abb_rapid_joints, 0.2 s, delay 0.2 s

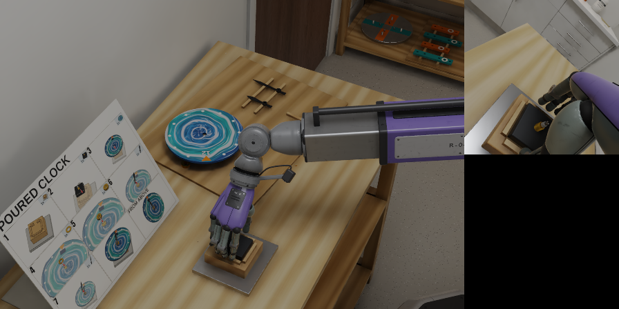R joints -12 82 131 37 -70 -77, 648 237 74, 0 1 -100, 19 98 1, 66, tips 15 6 122, 21 87 123, 4 87 123, -12 87 120, -28 83 106. Torso joints 664. Base. Camera 390 1247 1369, 18 -69 -70, -96 -27 1
MoveAbsJ [-11.7,81.6,130.6,36.8,-69.8,-77.0], vmax, fine, tool0;
g_MoveTo 65.7;
Set_thumb [15.2,6.3,121.9];
Set_index [21.2,87.0,123.1];
Set_middle [4.0,86.8,123.4];
Set_ring [-12.3,86.7,119.7];
Set_little [-27.9,83.5,106.0];
Set_torso [664.0];
Set_base [0.0,0.0,0.0];

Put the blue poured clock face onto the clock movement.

MoveAbsJ [-10.8,88.2,124.0,30.4,-77.0,-79.4], vmax, fine, tool0;
g_MoveTo 38.9;
Set_thumb [15.1,21.3,122.3];
Set_index [21.2,74.0,123.3];
Set_middle [4.0,70.6,123.5];
Set_ring [-12.3,72.1,119.8];
Set_little [-27.5,68.8,108.2];
Set_base [0.1,0.2,0.0];
